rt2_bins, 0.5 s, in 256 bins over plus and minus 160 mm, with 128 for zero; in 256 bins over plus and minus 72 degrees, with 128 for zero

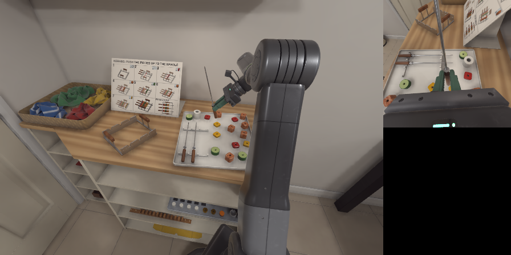R 486 397 252, -43 55 -71, 77 63 2, 13. Base. Head 40 39. Camera -102 56 673, 60 49 -63, 64 -77 0

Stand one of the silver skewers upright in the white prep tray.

0 140 134 134 146 145 98 254 128 128 128 128 128
